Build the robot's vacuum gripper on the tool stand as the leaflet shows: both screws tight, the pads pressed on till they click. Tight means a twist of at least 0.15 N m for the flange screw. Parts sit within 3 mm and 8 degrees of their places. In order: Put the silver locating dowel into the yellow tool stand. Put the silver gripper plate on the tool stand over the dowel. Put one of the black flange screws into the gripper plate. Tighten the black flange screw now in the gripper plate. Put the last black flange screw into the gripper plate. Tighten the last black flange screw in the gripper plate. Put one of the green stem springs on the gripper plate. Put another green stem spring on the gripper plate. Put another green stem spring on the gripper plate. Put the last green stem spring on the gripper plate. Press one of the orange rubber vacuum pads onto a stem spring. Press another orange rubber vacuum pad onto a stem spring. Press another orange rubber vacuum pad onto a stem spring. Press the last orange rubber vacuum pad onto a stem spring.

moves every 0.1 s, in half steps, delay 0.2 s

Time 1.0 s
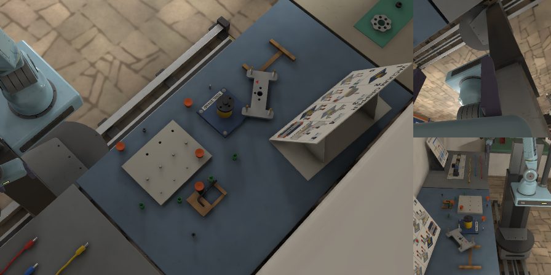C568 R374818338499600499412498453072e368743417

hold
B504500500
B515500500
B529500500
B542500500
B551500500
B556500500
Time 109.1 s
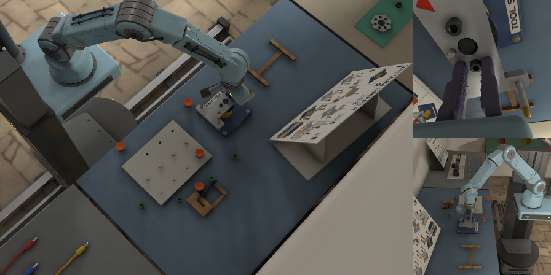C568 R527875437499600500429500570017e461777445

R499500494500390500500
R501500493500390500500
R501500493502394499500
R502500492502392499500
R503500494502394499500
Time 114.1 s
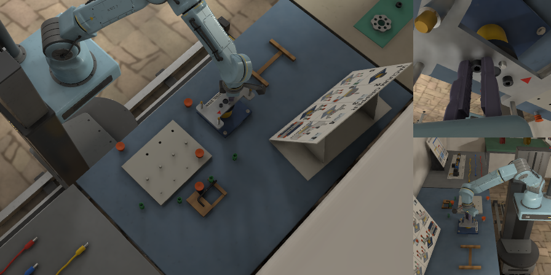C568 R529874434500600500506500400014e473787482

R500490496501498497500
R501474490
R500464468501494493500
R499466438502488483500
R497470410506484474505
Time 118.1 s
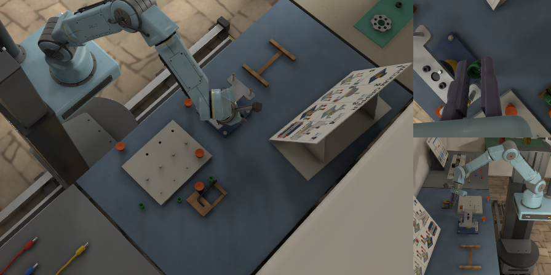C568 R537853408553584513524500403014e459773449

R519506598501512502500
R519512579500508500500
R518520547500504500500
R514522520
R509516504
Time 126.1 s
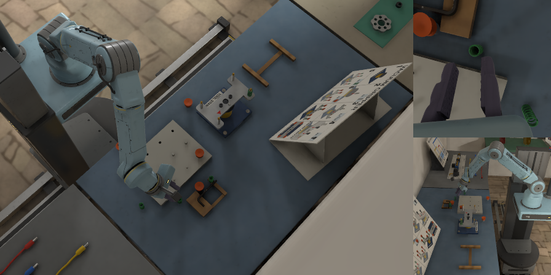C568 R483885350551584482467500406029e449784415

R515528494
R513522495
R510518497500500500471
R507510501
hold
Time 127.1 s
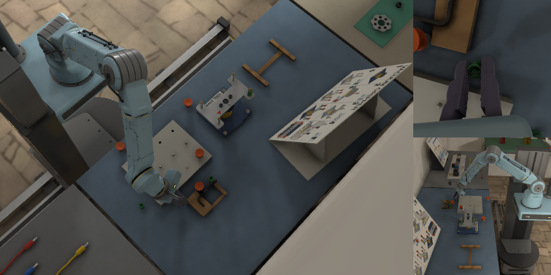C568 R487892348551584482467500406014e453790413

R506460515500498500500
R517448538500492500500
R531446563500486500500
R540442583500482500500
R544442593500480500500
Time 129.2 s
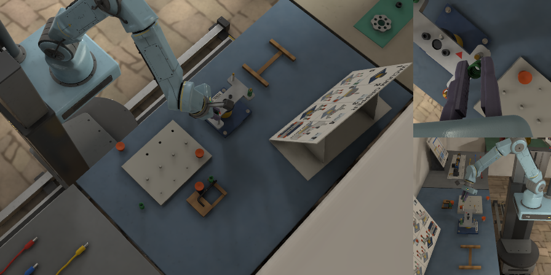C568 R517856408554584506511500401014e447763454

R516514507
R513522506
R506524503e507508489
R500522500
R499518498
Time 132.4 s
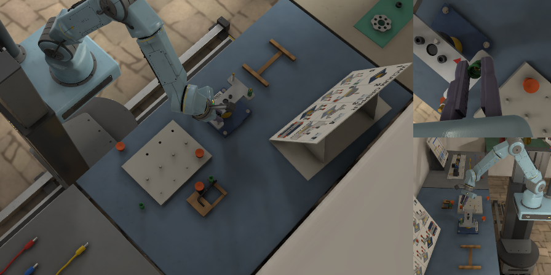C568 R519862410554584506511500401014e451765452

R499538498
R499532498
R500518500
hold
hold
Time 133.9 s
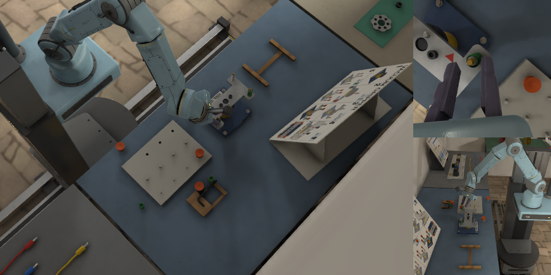C568 R516866408554584505510500400026e451766449

R476534389500520500503
R476536389500520500500
R477536396500518500503
R484538412500516500500
R497538437498512501500
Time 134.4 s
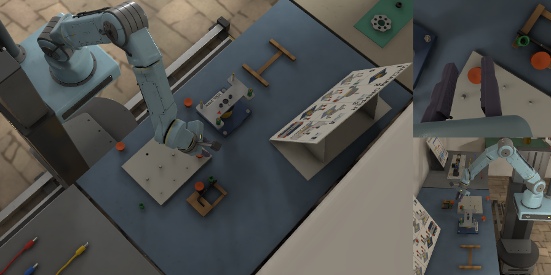C568 R509872380554584497493500400029e454774436

R505532469
R507522489
hold
hold
hold
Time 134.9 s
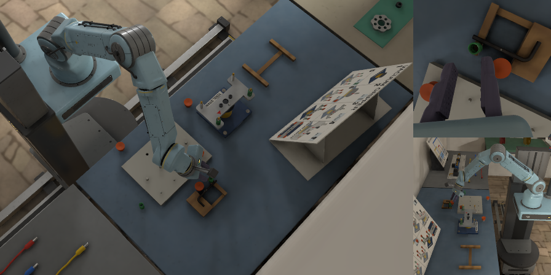C568 R508881366553584492485500401030e458784427

hold
R509514500
R516526500
R520530498502500499500
R518528499
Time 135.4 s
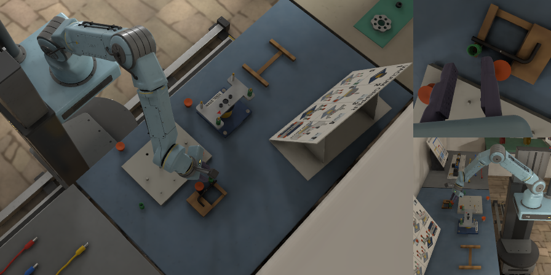C568 R509882366553584492485500401030e459785426

R515524498e506518490
R511518499500500500470
R504510500
hold
hold
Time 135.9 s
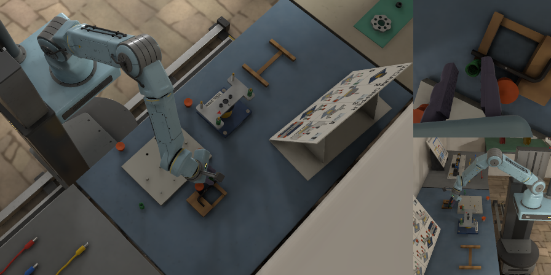C568 R513889365554584492485500401021e462791424

hold
R502482503
R502460508500498500500
R503438526500492500500
R507424544500488500500
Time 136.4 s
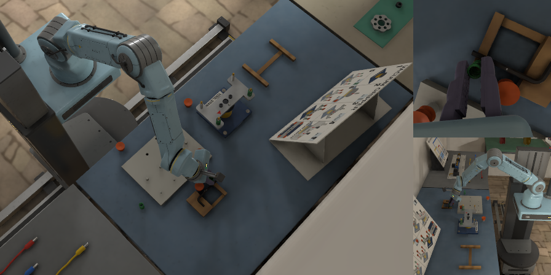C568 R514888366554584492485500401014e461790424

R511416560500484500500
R514414568500482500500
R515416574500480500500
R515420583500480500500
R518436596501478502500
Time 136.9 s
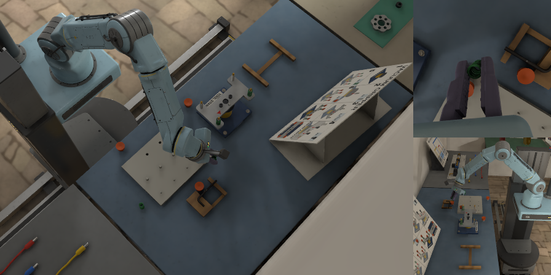C568 R516865381555584499499500400014e454773439

R520454604501478502500
R520476608500480500500
R521490614500480500500
R521498617500480500500
R521500617500480500500
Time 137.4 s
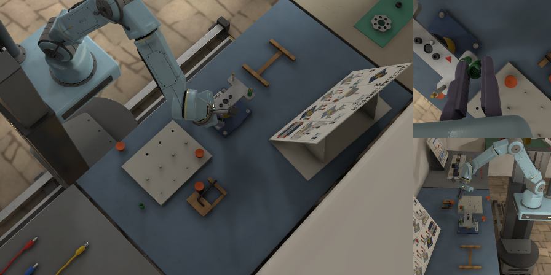C568 R520852405554584509517500401014e449764451

R520500613500482500500
R521502610501482502500
R521506598501484502500
R520510580500488500500
R517518550500492500500
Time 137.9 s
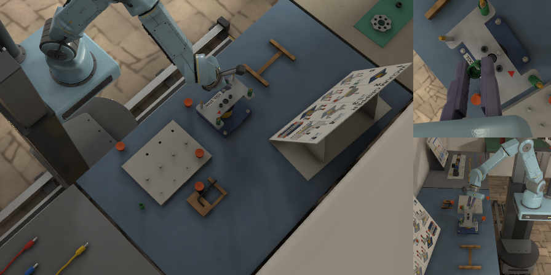C568 R526852437551584519534500406014e446761464

R512522521
R506516503
hold
hold
R508502509
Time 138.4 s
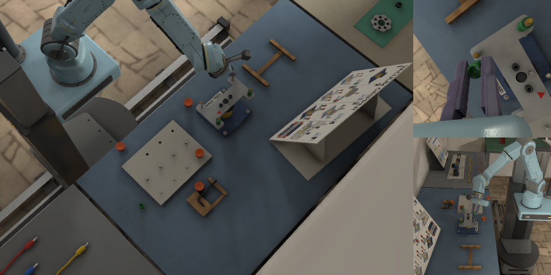C568 R530857449549584522540500408014e449762468

R514506517
R512516514
R505522504e510508490
R502522499e508506486
R500518500e508506493
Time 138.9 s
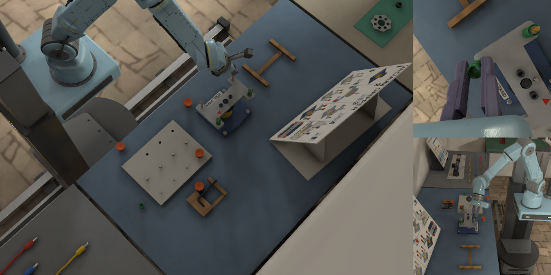C568 R532858451549584522540500408014e451764469

hold
hold
R500500500
hold
R500504500
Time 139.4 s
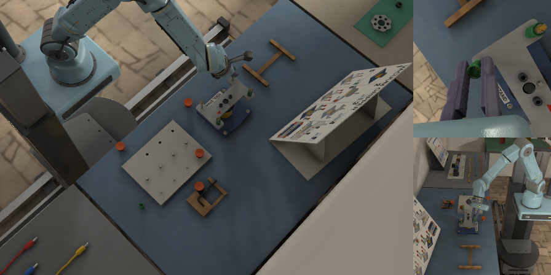C568 R532862451550584522540500408014e453765468

R500518500
R500534500
R500536500
R500530500
R500518500
R500506500
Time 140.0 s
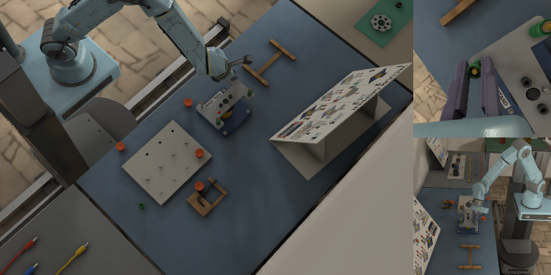C568 R532868451549584522540500408014e456767466

hold
hold
R500500500500500500512
hold
hold
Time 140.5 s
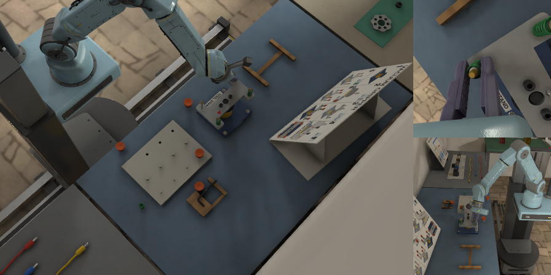C568 R532870451549584522540500408014e457768465

hold
R497496499
R490482494
R477466483500502500500
R458458459500508500500
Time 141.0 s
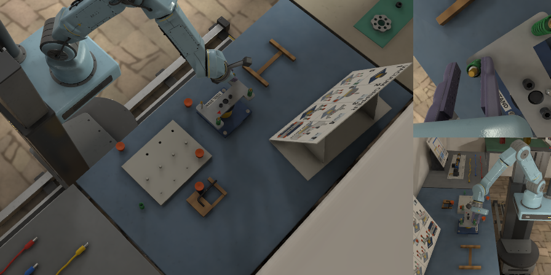C568 R532869451549584522540500408026e456768465

R441462432500516500500
R430470413500520500500
R425480405500524500500
R425488400500526500500
R424492398500526500500
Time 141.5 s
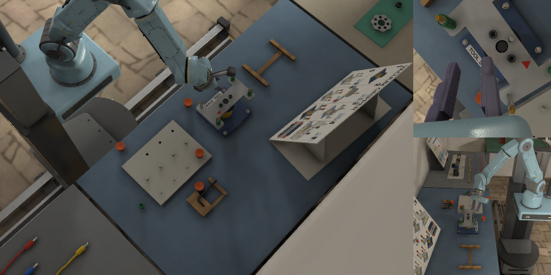C568 R517860434552584515528500404026e446760462

R421496398501526502500
R421498398501526502500
R424498398498524501500
R421500398498526501503
R421502398500526500500e481502455
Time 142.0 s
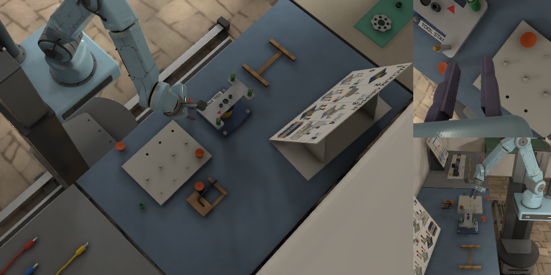C568 R496858407554584503504501400026e437757453

R425506400500526500500e487506452
R424510398499526503500e493512451
R422516399501526502500e498518448
R424526403500526500500
R425536405498526501500
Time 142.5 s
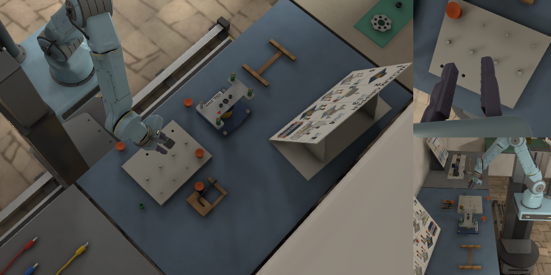C568 R474860378552585489479500402029e433758441

R430550409498526501500
R436564417500526500500
R448572428500524500500
R461572439500518500500
R483558462500512500500
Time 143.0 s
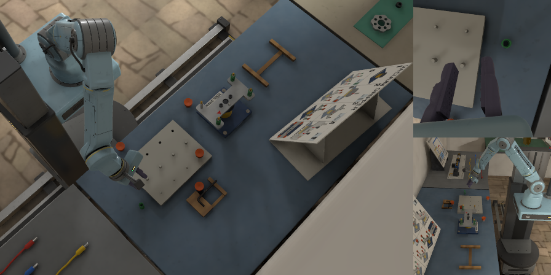C568 R455873354548585477456500410029e435768422

R498538480
R503518494
hold
hold
hold
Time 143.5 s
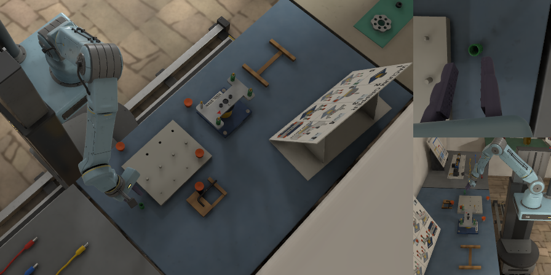C568 R452884346546585474450501414029e439779411

R507512496
R514526492498500501500
R516530491
R514526492
R512522493
R510520494500500500471
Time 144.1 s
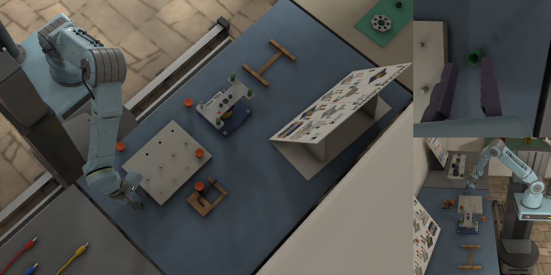C568 R454889344546585473450500414029e442784409

R506512499
hold
R501498502
R501498502
hold
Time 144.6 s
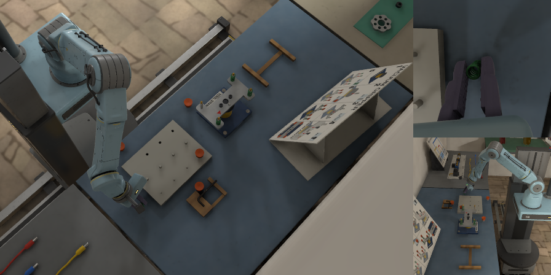C568 R456893344546585473449500414015e443786408

hold
hold
hold
R503480505e491482508
R510460517500496500500
R527450547500488500500
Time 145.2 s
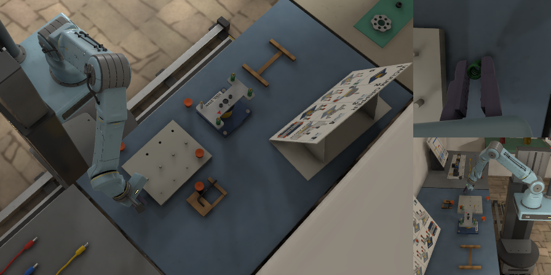C568 R456892344546585473450500414014e442784409

R545452575500480500500
R556450595500476500500
R557452601501474502500
R558452603503472501500
R559452604502472499500
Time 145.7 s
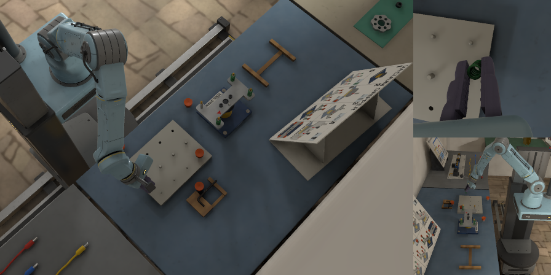C568 R467879362549585480464499407014e442770425

R559452604500474500500
R560452606500472500500
R559454604500472500500
R559454604500474500500
R559452604501474502500e474472556
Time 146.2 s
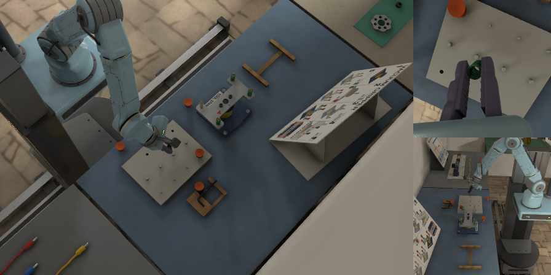C568 R483865390553585494489499401014e437759445

R557454601503474501500
R556462590502476499500
R552474579500480500500
R539498552500488500500
R522516522
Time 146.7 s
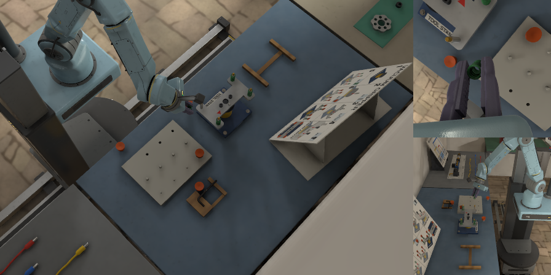C568 R497854415553585506511500401014e433754456

R510516506
hold
hold
hold
R509504504
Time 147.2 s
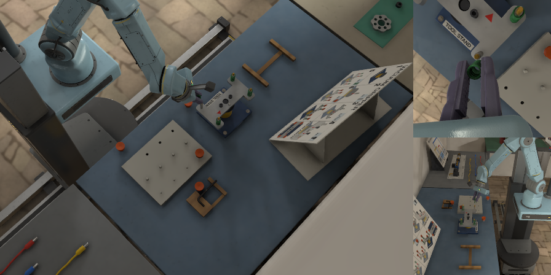C568 R503856423552585508516500401014e435755458

R517512509
R514520508
R505524504
R500522500
R500518500
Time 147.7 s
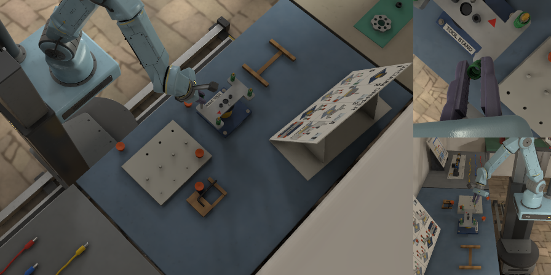C568 R506859424552585508516500401014e438756458

R500510500
hold
hold
R501504502
R502504503
hold
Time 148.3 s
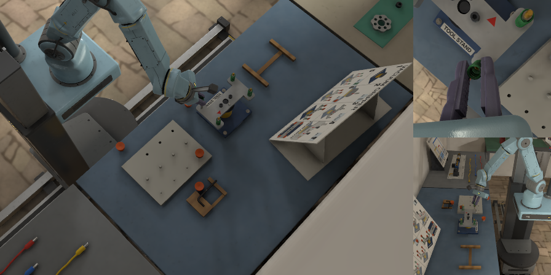C568 R506861424552585509516500401014e440757457

R500504504
R498500501
hold
R497500499
R498500497
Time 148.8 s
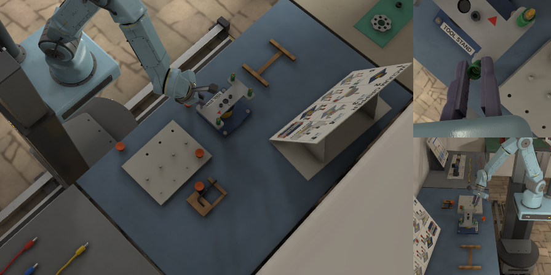C568 R505862424552585508516500401014e440757457

hold
R501500497
R503500498
R503500498
R504500500
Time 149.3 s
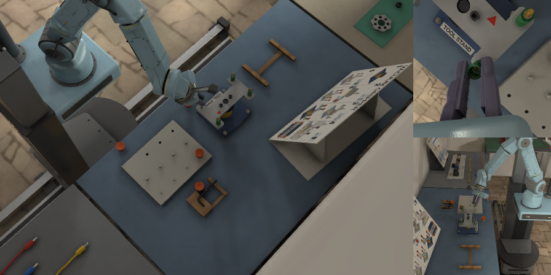C568 R506862424552585509516500401014e440757457

hold
R504498502
R502500503
R501502502
R500504500
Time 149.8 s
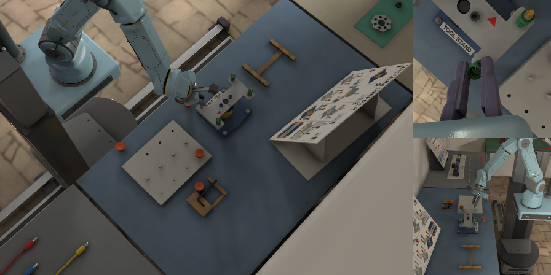C568 R506862424552585508516500401014e441757457

R499504498
hold
hold
hold
R500518500
R500536500
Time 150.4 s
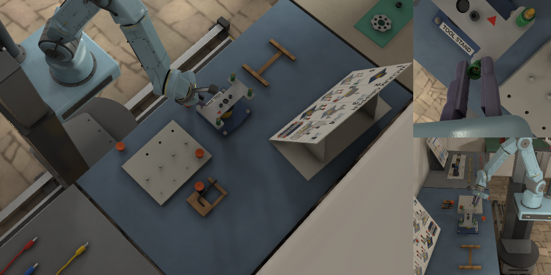C568 R506863424552585508516500401014e441758457

R502538499
R499530498
R499516498
R500506500
hold
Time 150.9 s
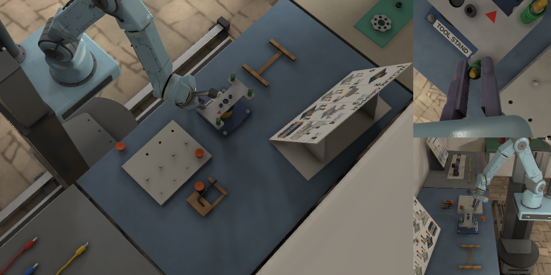C568 R506870424552585509516500401014e446761454

hold
R500502500500500500512
hold
hold
hold
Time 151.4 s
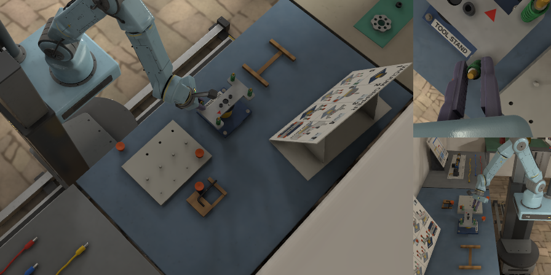C568 R505871424552585508516500401021e446761454

R496492498
R488478495
R471476498500498496500
R452494509501496490503
R444516518504496484511
